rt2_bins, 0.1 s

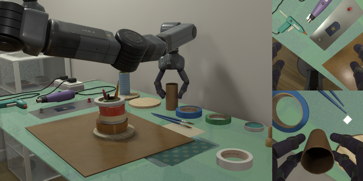R 688 -607 69, 0 0 -100, 0 100 0, 52, tips 22 -35 176, 22 36 176, -22 36 176, -22 -36 176. L 616 -32 297, 0 0 -100, 0 -100 0, 151, tips 22 88 176, 22 -88 176, -22 -88 176, -22 88 176. Camera -786 -732 457, 95 18 -24, 18 -98 -3

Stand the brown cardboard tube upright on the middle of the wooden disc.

0 128 128 128 128 128 128 185 128 129 128 128 126 128 128 126 128 128 129 128 128 128 128 128 128 128 0 128 128 128 128 128 128 128 128 128 128 128 128
